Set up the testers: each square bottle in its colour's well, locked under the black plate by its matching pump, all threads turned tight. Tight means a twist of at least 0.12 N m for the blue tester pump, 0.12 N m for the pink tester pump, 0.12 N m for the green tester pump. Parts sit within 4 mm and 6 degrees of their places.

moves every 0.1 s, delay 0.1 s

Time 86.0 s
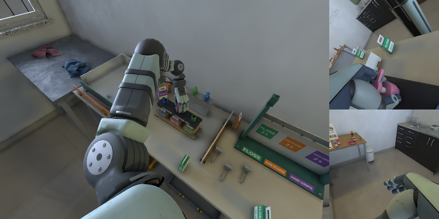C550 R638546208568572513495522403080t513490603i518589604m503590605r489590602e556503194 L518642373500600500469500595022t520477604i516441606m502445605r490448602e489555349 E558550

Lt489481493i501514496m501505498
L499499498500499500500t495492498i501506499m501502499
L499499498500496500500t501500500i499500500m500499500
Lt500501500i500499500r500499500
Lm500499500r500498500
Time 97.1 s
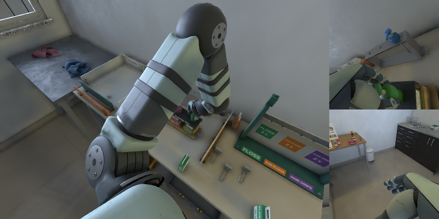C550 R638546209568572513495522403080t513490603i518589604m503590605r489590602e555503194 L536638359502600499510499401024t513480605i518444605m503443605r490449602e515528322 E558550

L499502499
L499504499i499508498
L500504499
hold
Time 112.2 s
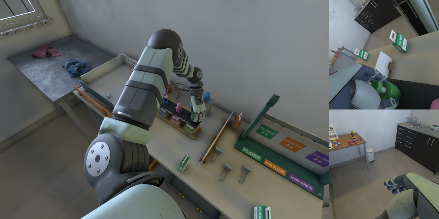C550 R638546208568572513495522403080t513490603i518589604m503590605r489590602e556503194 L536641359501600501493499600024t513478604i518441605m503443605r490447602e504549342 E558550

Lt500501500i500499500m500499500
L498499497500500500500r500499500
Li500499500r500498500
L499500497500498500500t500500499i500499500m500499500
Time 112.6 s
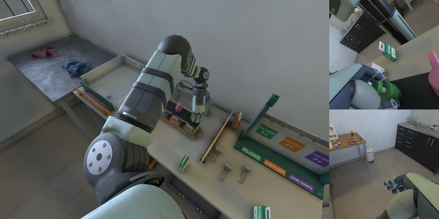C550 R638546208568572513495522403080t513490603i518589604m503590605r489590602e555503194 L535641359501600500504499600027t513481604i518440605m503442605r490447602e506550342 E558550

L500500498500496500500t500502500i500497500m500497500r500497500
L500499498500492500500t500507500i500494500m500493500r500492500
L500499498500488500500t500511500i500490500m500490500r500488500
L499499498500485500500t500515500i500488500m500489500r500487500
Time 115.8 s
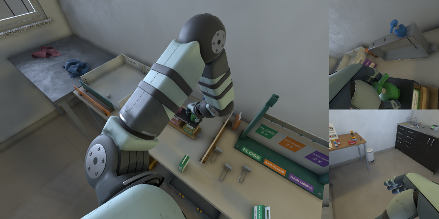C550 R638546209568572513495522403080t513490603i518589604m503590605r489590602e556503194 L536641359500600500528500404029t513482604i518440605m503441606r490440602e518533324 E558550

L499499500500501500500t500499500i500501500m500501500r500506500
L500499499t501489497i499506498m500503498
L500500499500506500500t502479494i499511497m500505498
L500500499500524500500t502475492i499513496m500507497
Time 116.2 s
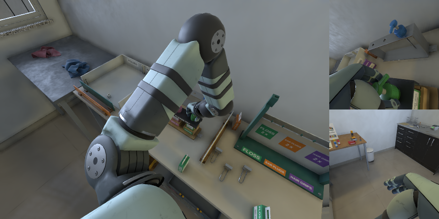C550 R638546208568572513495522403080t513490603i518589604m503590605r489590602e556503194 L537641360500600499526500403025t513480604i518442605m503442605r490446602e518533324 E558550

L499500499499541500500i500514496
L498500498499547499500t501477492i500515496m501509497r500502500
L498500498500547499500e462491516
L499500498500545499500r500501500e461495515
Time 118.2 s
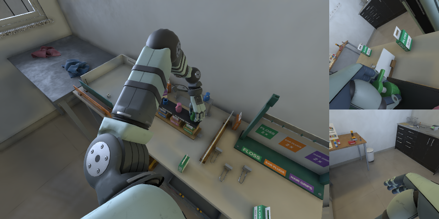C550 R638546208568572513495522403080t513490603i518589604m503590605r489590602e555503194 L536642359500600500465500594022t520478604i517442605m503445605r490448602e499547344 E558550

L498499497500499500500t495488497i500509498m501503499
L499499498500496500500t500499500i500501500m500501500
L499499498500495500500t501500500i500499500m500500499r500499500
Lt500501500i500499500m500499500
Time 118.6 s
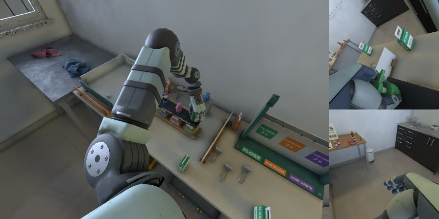C550 R638546208568572513495522403080t513490603i518589604m503590605r489590602e555503194 L536642359500600500460500592024t521480604i517441606m502445605r490448602e498546344 E558550

Li500499500r500498500
Lt499500500i500499500m500499500r500498500
L500495498t499503500i499497500m500496500r500496500
L500486498t496507500i500494500m500491500r500491500
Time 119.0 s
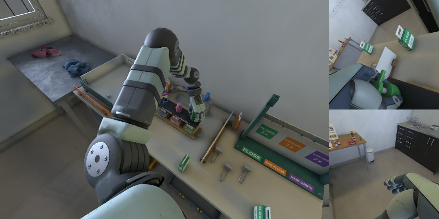C550 R638546208568572513495522403080t513490603i518589604m503590605r489590602e556503194 L536641359500600500460500592028t521481604i517439606m502442605r490445602e498546344 E558550

L500474499501498500500t495504500i500497500m501495500r500494500
L501463501501495500500t495505500i501496500m501495500r500491500
L503464505500485500500t496502500r500495500
L508478511500471501500t497503500i501496500m500496500r500494500
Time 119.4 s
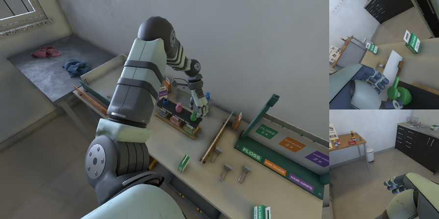C550 R638546208568572513495522403080t513490603i518589604m503590605r489590602e556503194 L536630360500600501454499589038t516486604i517435606m503436605r490437602e495539342 E558550

L511492515500461501500
L512499517500458500500t498502500m500497500r500497500
L512500517500457500500t499502500i500499500r500497500e483494499
L512500516501457500500t499502500r500498500
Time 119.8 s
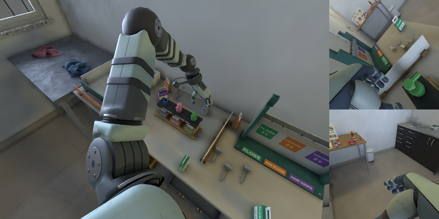C550 R638546208568572513495522403080t513490603i518589604m503590605r489590602e556503194 L542627368499600500410500543044t513489604i518432606m503432605r489432602e485534341 E558550

L512499516501457500500t499502500i500499500m500498500r500498500
L512499516501457500500m500499500
L512499516501457500500t500501500
L512500517501457501500
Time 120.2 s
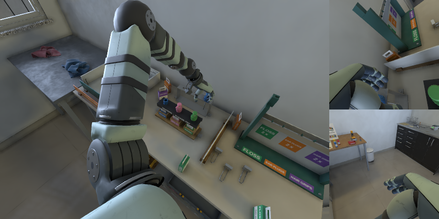C550 R638546208568572513495522403080t513490603i518589604m503590605r489590602e556503194 L547627376499600500402499480047t513490604i518431606m503431605r489430602e484530338 E558550

L512500517500457500500
L512500517500457500500
L512500516501457500500
L512499516501457501500
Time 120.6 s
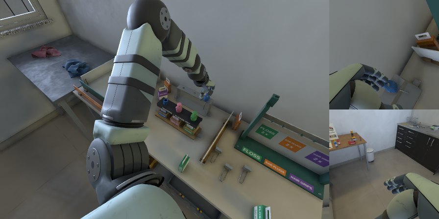C550 R638546209568572513495522403080t513490603i518589604m503590605r489590602e556503194 L551627383499600499428499431047t513491604i518431606m503431605r489430602e491529336 E558550

L512499516501457500500
L512500517501457500500
L511500515500461500500
L508500512500469500500
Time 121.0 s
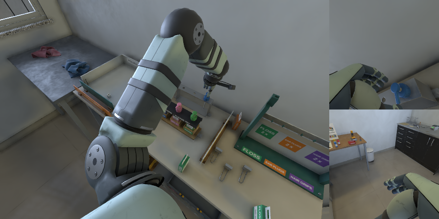C550 R638546209568572513495522403080t513490603i518589604m503590605r489590602e556503194 L557627390499600499482499402047t513491604i518431606m503431605r489430602e509533331 E558550

L504500507501480500500
L500499502501491500500
hold
L499499499500500500500
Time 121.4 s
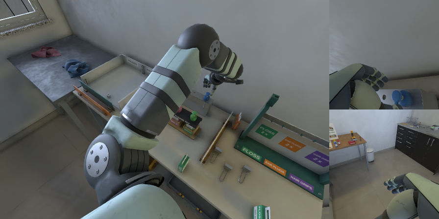C550 R637546208568572513495522403080t513490603i518589604m503590605r489590602e555503194 L558627393500600500507500400047t513491604i518431606m503431605r489430602e518539329 E558550

hold
hold
L498508499
L497517499t500499500r500501500
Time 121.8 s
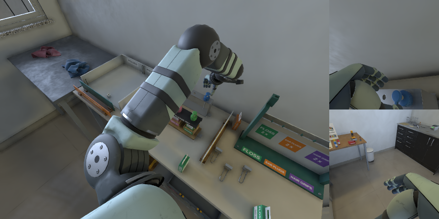C550 R638546208568572513495522403080t513490603i518589604m503590605r489590602e555503194 L559629393500600499507500400047t513491604i518431606m503431605r489430602e518540329 E558550

L497524499i500501500m500501500
L499526499t500498500i500502500r500502500
L499524499t500495500i500505500m500505500r500505500
L499519499t500495500i500505500r500505500
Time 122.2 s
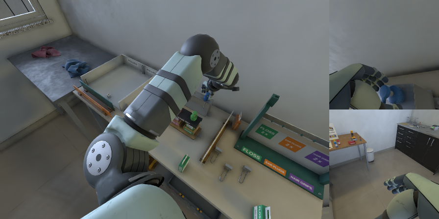C550 R638546208568572513495522403080t513490603i518589604m503590605r489590602e555503194 L558639393500600499507499400044t513489604i518433606m503432605r489432602e521546331 E558550

L499510499t500495500i500505500m500505500r500505500
Lt500496500i500506500m500505500r500505500
Lt500496500i500506500m500504500r500505500
Lt500496500i500506500m500504500r500505500
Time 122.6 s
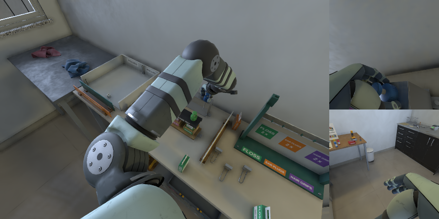C550 R638546208568572513495522403080t513490603i518589604m503590605r489590602e555503194 L558642393500600500507500400032t513483604i518438606m503439605r490439602e521548332 E558550

Lt500496500i500506499m500504500r500505500
Lt500496500i500507499m500504500r500505500
Lt500501500i500502499m500505500r500506500
Lt500494499i500503500m500501500r500504500
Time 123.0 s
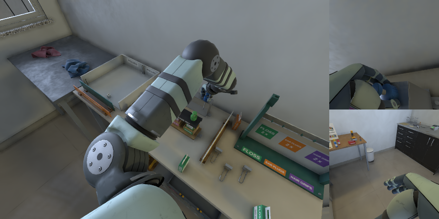C550 R638546208568572513495522403080t513490603i518589604m503590605r489590602e555503194 L558642393500600500507500400027t513482605i518442605m503442605r490445602e521548331 E558550

Lt501485496i500507498m500502499r500502500
L499500499t502477493i499511497m500503498
Lt501480494i499512497m500505498
L499495499t501483495m501507498r500501500
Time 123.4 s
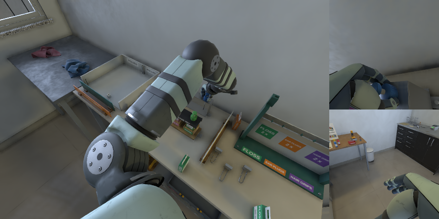C550 R638546208568572513495522403080t513490603i518589604m503590605r489590602e555503194 L558642393500600500507500400024t513478604i518442605m503441605r490447602e521548332 E558550

L499485499t501481495i500513497m501508498
L499470500t501487497i500510498m501506499
L499456499t501487497m500506498
L496450498i499509498
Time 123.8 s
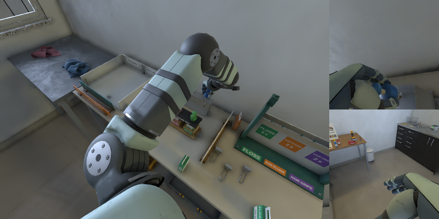C550 R638546208568572513495522403080t513490603i518589604m503590605r489590602e555503194 L558631393500600500507500400024t513479604i518443606m503442605r490448602e518541329 E558550

L488453497
L475465497
L458481496e465476504
L447492494e458479507
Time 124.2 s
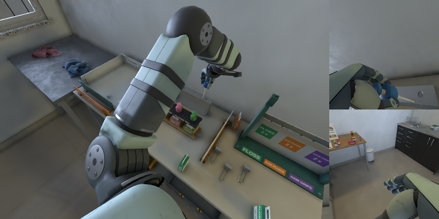C550 R638546208568572513495522403080t513490603i518589604m503590605r489590602e555503194 L548616392500600500507500400024t513479604i518443606m503442605r490448602e507528328 E558550

L443495494
L444494493t501484495i499510497
L445494492t502482495i499511497m501506498
L445495492t502480494i499512496m501507498
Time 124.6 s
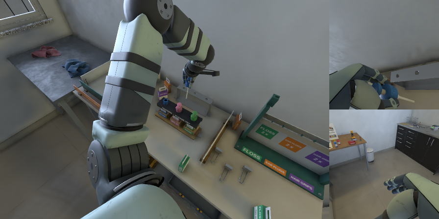C550 R638546208568572513495522403080t513490603i518589604m503590605r489590602e556503194 L527615390500600499507499400024t513479604i518443606m503442605r490448602e492522329 E558550

L446495493
L452495493
L464496494
L478498496t501482495i499510497m500506498e488496494
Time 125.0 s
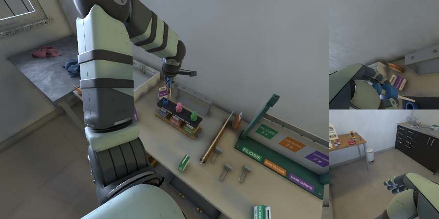C550 R638546209568572513495522403080t513490603i518589604m503590605r489590602e556503194 L505613387500600499507499400024t513479604i518443605m503442605r490448602e471517326 E558550

L491499498t501485496i500509498
Lt501486496i500508498m500505498
hold
hold
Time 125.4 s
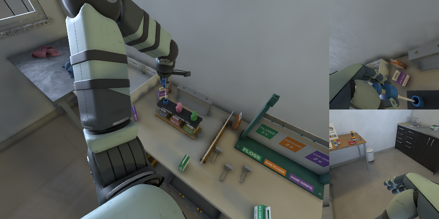C550 R638546209568572513495522403080t513490603i518589604m503590605r489590602e556503194 L502613387500600499507499400024t513479604i518443606m503442605r490448602e469516325 E558550

hold
hold
L499498498
L499497498
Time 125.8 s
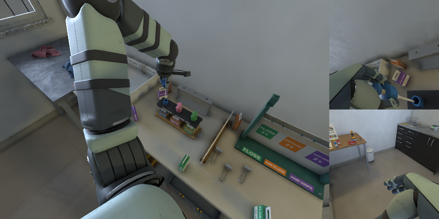C550 R638546209568572513495522403080t513490603i518589604m503590605r489590602e556503194 L502613387500600499507499400024t513479604i518443606m503442605r490448602e470516325 E558550

hold
hold
hold
L500505499502499499500
L501511499502497499500e514502505
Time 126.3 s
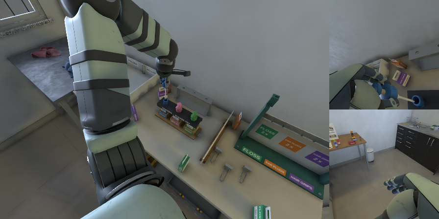C550 R638546209568572513495522403080t513490603i518589604m503590605r489590602e556503194 L502613387500600500507500400024t513479604i518443606m503442605r490448602e470516325 E558550

L501517498e521503506
L500521498
L499526499501500500500
L499528499
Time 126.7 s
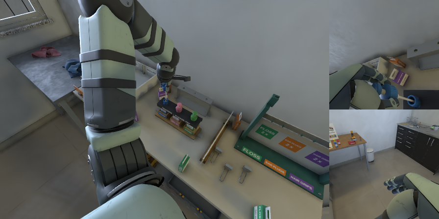C550 R638546209568572513495522403080t513490603i518589604m503590605r489590602e556503194 L502621387500600501509501400024t513479604i518443606m503442605r490448602e476519330 E558550

L499524499
L499517499
L499508499
hold
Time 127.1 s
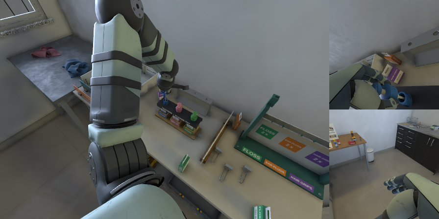C550 R638546209568572513495522403080t513490603i518589604m503590605r489590602e556503194 L502631386500600501509501400024t513479604i518443606m503442605r490448602e478524334 E558550

hold
hold
L500499498
L500501498
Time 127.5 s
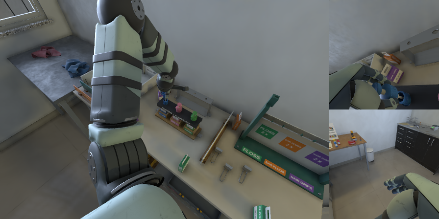C550 R638546209568572513495522403080t513490603i518589604m503590605r489590602e556503194 L502631387500600502509502400024t513479604i518443606m503442605r490448602e478524334 E558550

L500504498499500501500
L500505498
L501504498
L501504499
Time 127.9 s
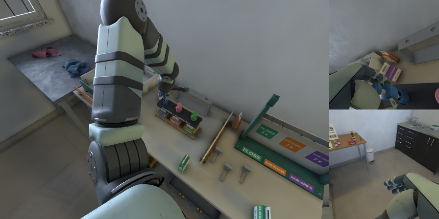C550 R638546209568572513495522403080t513490603i518589604m503590605r489590602e556503194 L502633386500600501509501400024t513479604i518443606m503442605r490448602e480525335 E558550

L500504499
L499504498
L499504498
L500505498
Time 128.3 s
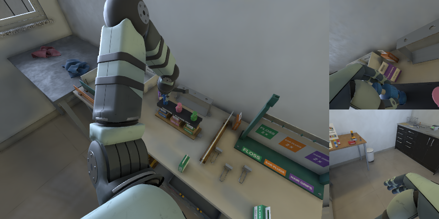C550 R638546209568572513495522403080t513490603i518589604m503590605r489590602e556503194 L502635386500600501509501400024t513479604i518443606m503442605r490448602e480527336 E558550

L500505499
L499504499
L499504499
L499504498
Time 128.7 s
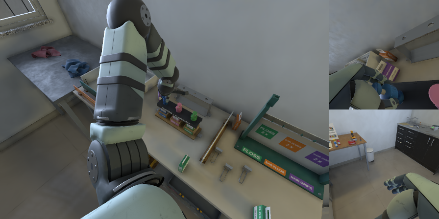C550 R638546209568572513495522403080t513490603i518589604m503590605r489590602e556503194 L502638386500600501509501400024t513479604i518443606m503442605r490448602e481529338 E558550

L500504498
L500504498
L499505499t502484496i499510497m501506498
L500499499500500500500t502482495
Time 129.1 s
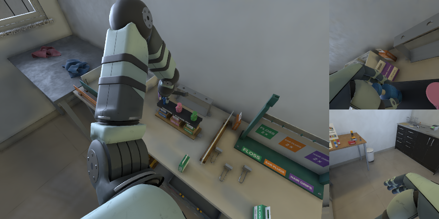C550 R638546209568572513495522403080t513490603i518589604m503590605r489590602e556503195 L502639387500600501509501400024t513479604i518444605m503443604r490448602e482530339 E558550

Lt502479494i499511497m501507498
L499500499
hold
hold
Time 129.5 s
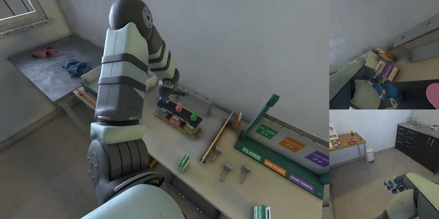C550 R638546209568572513495522403080t513490603i518589604m503590605r489590602e556503194 L502638387500600501509501400024t513479604i518444605m504442604r490448602e482529338 E558550

hold
hold
L499500499498500499500
L498499500496500498500
L498500500496500498500
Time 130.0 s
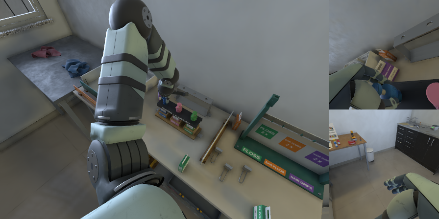C550 R638546209568572513495522403080t513490603i518589604m503590605r489590602e556503194 L502638387500600500509499400024t513479604i518443605m504442604r490448602e480529338 E558550

L499502499
L499504498499500500500t501482494i499510497m500506498
L499506498t502480494i499512497m500507498
L499506499
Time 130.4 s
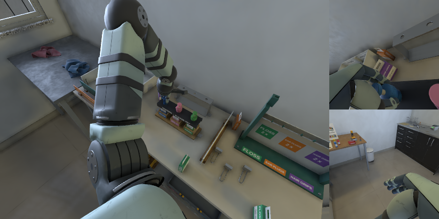C550 R638546209568572513495522403080t513490603i518589604m503590605r489590602e556503195 L502639387502600497509497400024t513479604i518444605m504443604r490448602e479530339 E558550

L499500500500500500500i499511497
L499499499t501479493
hold
hold
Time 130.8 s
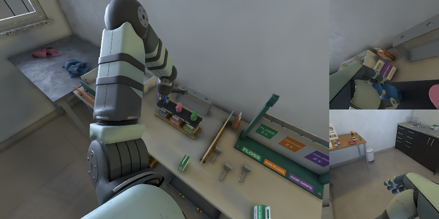C550 R638546209568572513495522403080t513490603i518589604m503590605r489590602e556503194 L502638387502600497509497400023t514479604i517444605m503443604r490448602e479529338 E558550

hold
hold
L499494498499500500500
L499488498
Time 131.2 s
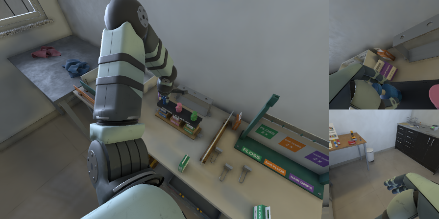C550 R638546209568572513495522403080t513490603i518589604m503590605r489590602e556503194 L502638387502600497509497400023t514479604i517443605m503443604r490448602e479529338 E558550

L499484499t500484495i500510497m501506498
L499484498t500487497i500508498m501505499
L499489498
hold
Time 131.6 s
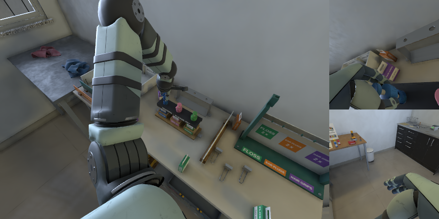C550 R638546209568572513495522403080t513490603i518589604m503590605r489590602e556503194 L502633386502600496509496401024t514479604i518443605m504442605r490448602e478525335 E558550

hold
hold
L500499499
hold
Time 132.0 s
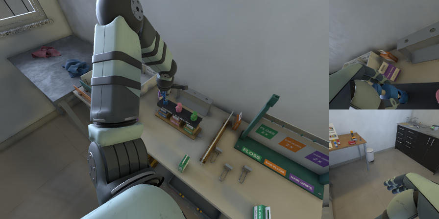C550 R638546209568572513495522403080t513490603i518589604m503590605r489590602e556503194 L502632386502600496509496401024t513479604i518443605m504442605r490448602e477525335 E558550

L501499498
hold
hold
hold
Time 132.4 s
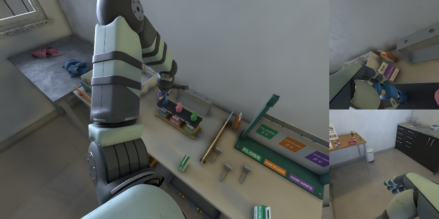C550 R638546209568572513495522403080t513490603i518589604m503590605r489590602e556503194 L502632386502600496509496401024t513479604i518443605m504442605r490448602e478525335 E558550

L500500499500500501500
L500502499500500502500
L500504499501500503500
L500504500501500503500
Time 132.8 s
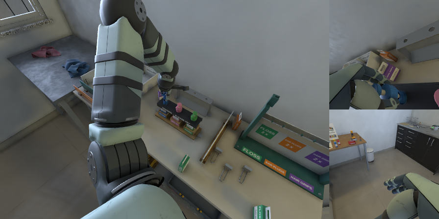C550 R638546209568572513495522403080t513490603i518589604m503590605r489590602e556503194 L503633387499600497509497400024t513479604i518443605m504442605r490448602e480526335 E558550

L500504499500500502500
L499504499
L499504499
L499504499
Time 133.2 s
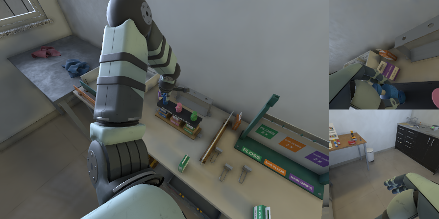C550 R638546209568572513495522403080t513490603i518589604m503590605r489590602e556503194 L502636387497600496509497401024t513479604i518443605m504442605r490448602e482527336 E558550

L499504498
L500504498
L500505498
L500505499
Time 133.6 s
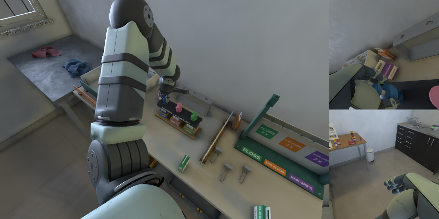C550 R638546209568572513495522403080t513490603i518589604m503590605r489590602e556503194 L503638387497600496509497401024t513479604i518443605m504442605r490448602e483529337 E558550

L499504499
L499505498t501483495i499509498m500506498
L499505499t501481494i499510497
L499499500t501479493i499511497m500507498
